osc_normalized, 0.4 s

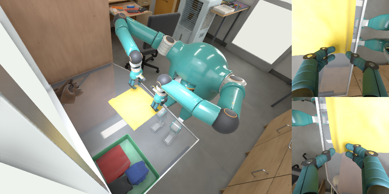R 342 -225 879, -12 1 -99, 99 -2 -12, 25, tips 0 -22 145, 12 21 147, -12 20 147. L 356 -5 880, -12 1 -99, -99 8 12, 26, tips 0 22 145, 12 -21 147, -12 -21 146. Base. Camera 814 228 1574, -50 -38 -78, -71 69 12

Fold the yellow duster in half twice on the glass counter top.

[0.211, -0.007, 0.152, -0.008, -0.053, 0.000, 0.60, 0.000, 0.000, 0.000, 0.000, 0.000, 0.000, 0.000, 0.000, 0.000, 0.171, -0.026, 0.153, 0.001, -0.045, 0.038, 0.59, 0.000, 0.000, 0.000, 0.000, 0.000, 0.000, 0.000, 0.000, 0.000, 0.000, 0.000, 0.000]
